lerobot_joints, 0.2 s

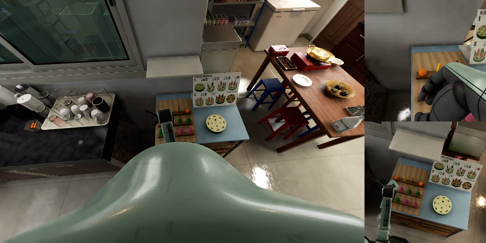R joints -9 1 117 6 -89 47, 543 141 203, -6 52 -85, 87 -39 -30, 25, tips 20 33 148, 30 75 149, 8 78 149, -13 48 79. Torso joints 789. Camera 97 -6 952, 50 -4 -86, -8 -100 0
{"j1.pos": -8.7, "j2.pos": 1.2, "j3.pos": 117.3, "j4.pos": 6.0, "j5.pos": -88.5, "j6.pos": 46.7, "grip.pos": 21, "thumb_x.pos": 19.8, "thumb_y.pos": 32.9, "thumb_z.pos": 147.8, "index_x.pos": 30.3, "index_y.pos": 75.1, "index_z.pos": 149.2, "middle_x.pos": 7.8, "middle_y.pos": 78.1, "middle_z.pos": 149.0, "ring_x.pos": -13.3, "ring_y.pos": 48.3, "ring_z.pos": 79.5, "t1.pos": 788.6}

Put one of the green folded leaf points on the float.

{"j1.pos": -5.4, "j2.pos": 3.4, "j3.pos": 114.1, "j4.pos": 7.7, "j5.pos": -90.8, "j6.pos": 34.9, "grip.pos": 18, "thumb_x.pos": 19.8, "thumb_y.pos": 36.9, "thumb_z.pos": 147.8, "index_x.pos": 30.2, "index_y.pos": 74.1, "index_z.pos": 149.2, "middle_x.pos": 7.8, "middle_y.pos": 77.5, "middle_z.pos": 149.8, "ring_x.pos": -13.3, "ring_y.pos": 48.3, "ring_z.pos": 79.1, "t1.pos": 788.6}
